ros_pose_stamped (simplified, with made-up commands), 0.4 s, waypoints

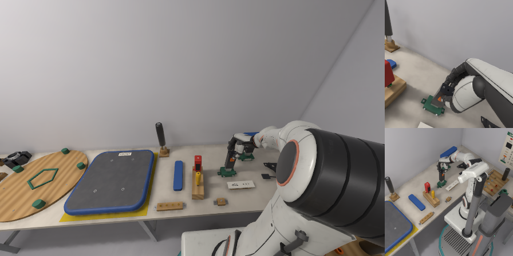R 531 -133 955, 0 18 -98, 100 0 0, 27, tips 22 44 176, 33 92 178, 9 92 178, -14 61 80, -31 60 72. Base. Camera 28 150 1566, 78 -5 -62, -7 -100 0
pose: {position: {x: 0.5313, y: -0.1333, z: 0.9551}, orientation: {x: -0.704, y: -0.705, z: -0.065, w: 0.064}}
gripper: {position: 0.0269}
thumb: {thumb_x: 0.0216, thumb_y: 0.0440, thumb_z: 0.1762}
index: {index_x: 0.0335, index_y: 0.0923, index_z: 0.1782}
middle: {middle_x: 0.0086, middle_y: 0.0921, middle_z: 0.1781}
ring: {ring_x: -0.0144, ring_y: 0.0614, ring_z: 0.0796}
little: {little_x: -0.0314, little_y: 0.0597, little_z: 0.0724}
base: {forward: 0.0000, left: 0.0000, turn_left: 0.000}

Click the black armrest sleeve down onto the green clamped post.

pose: {position: {x: 0.5302, y: -0.1333, z: 0.9622}, orientation: {x: -0.703, y: -0.705, z: -0.065, w: 0.065}}
gripper: {position: 0.0337}
thumb: {thumb_x: 0.0216, thumb_y: 0.0384, thumb_z: 0.1762}
index: {index_x: 0.0337, index_y: 0.0968, index_z: 0.1780}
middle: {middle_x: 0.0086, middle_y: 0.0966, middle_z: 0.1779}
ring: {ring_x: -0.0145, ring_y: 0.0610, ring_z: 0.0803}
little: {little_x: -0.0311, little_y: 0.0592, little_z: 0.0735}
base: {forward: -0.0002, left: 0.0001, turn_left: 0.000}
